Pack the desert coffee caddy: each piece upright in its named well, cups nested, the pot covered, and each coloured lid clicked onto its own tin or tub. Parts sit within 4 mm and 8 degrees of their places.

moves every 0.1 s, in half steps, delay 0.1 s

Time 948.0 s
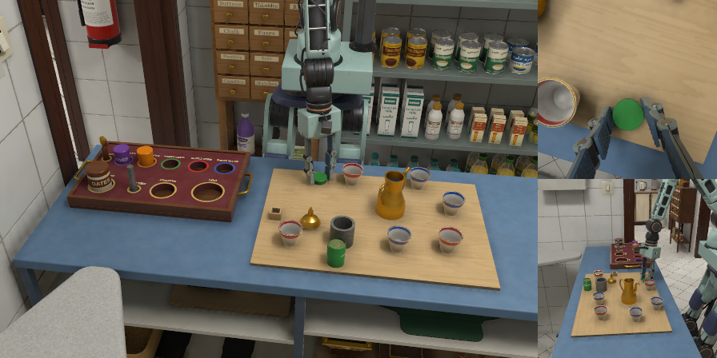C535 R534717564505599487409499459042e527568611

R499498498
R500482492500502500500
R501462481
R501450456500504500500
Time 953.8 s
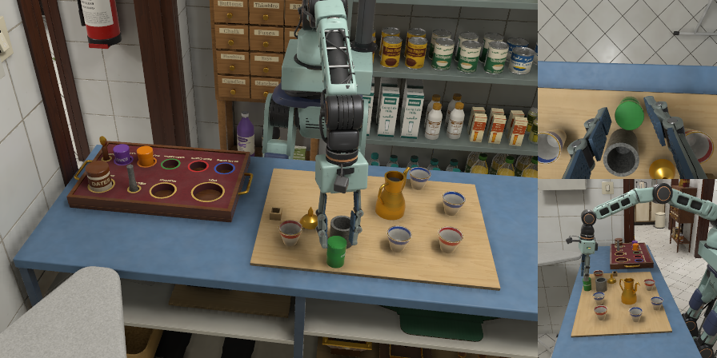C535 R537702484502599486401500485052e534609578

hold
hold
hold
R500506500
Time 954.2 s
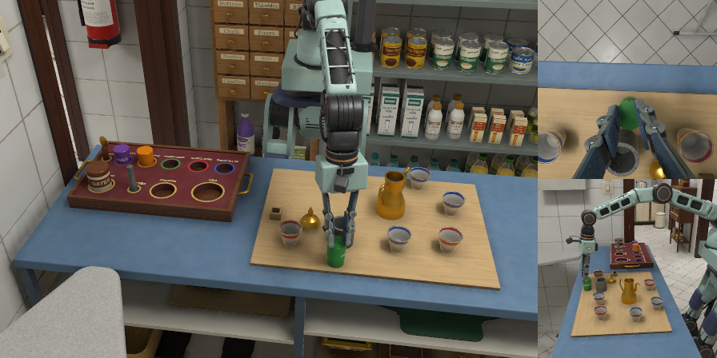C535 R537702484502599486401500485023e534609578

R500522500
R500536500
R500550500
R500560500
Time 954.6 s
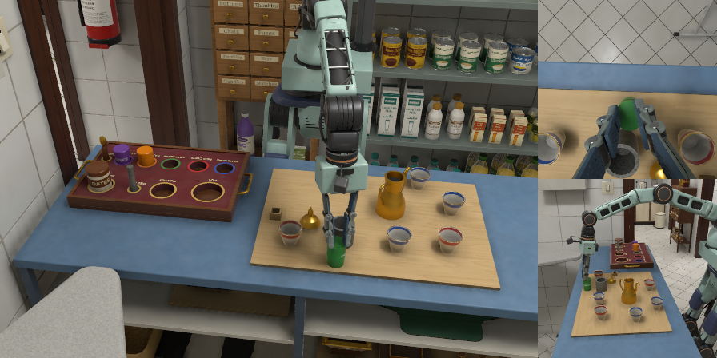C535 R537703484502599485401500485023e534610578

R498560501
R498560501504500501497
R498558501504500501508
hold
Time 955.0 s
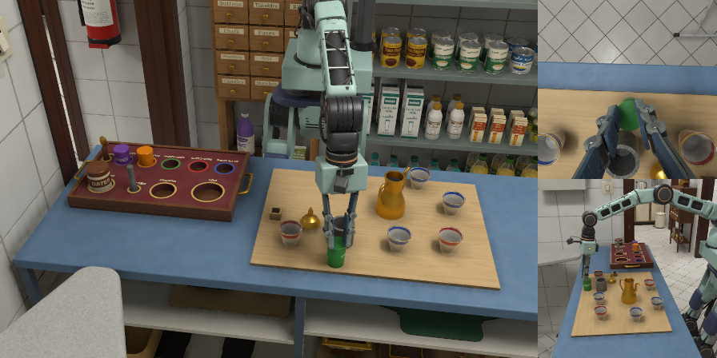C535 R537703484502599485401500485024e534611578

R498560501502500499490
R498560501502500499490
R498560501504500501490
R500560500504500501505
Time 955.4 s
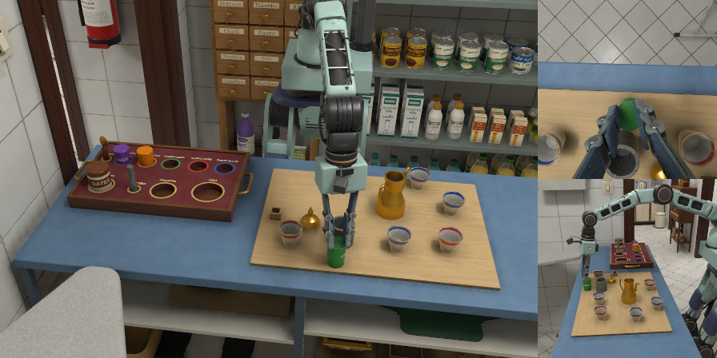C535 R537703483502599484401500485021e534611578

R499558502504500501506
R499558502
hold
hold
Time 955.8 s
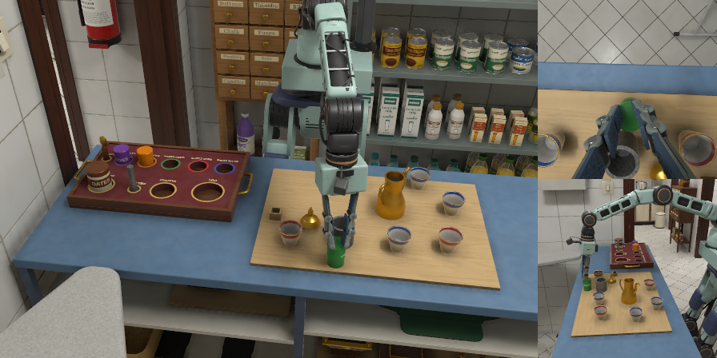C535 R537704483502599485401500485022e535612577

R499524502
R499496502502500499532
R501492502
R501492502
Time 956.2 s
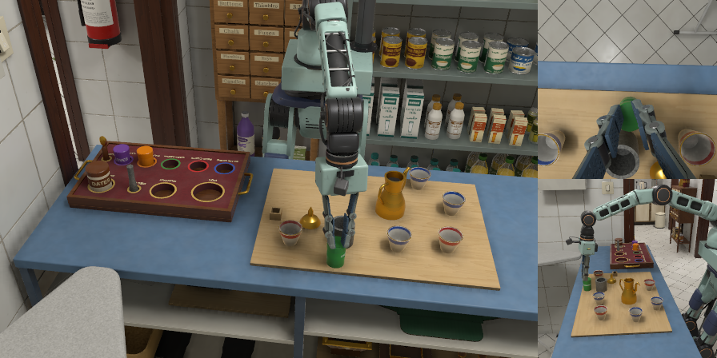C535 R537703483502599486401500485021e534610578

hold
hold
hold
R500502500
